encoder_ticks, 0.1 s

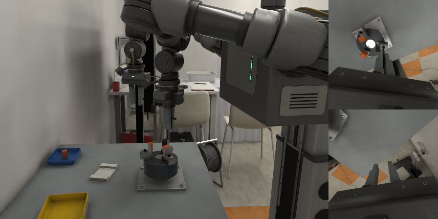R joints 124 51 -128 127 -69 11 107, 420 -350 201, 0 0 -100, 82 -57 0, 26. L joints 106 -18 -99 108 -72 10 172, 325 -98 175, 0 0 -100, -70 -72 0, 4. Torso joints 724. Base. Camera 460 784 457, -13 -96 -25, -99 13 0
3463,2623,593,3498,1258,2170,3261,26,3257,1845,926,3274,1225,2165,4004,4,724,0,0,2048

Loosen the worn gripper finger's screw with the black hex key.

3463,2623,593,3497,1258,2170,3261,26,3260,1845,928,3274,1224,2169,4000,0,724,0,0,2048
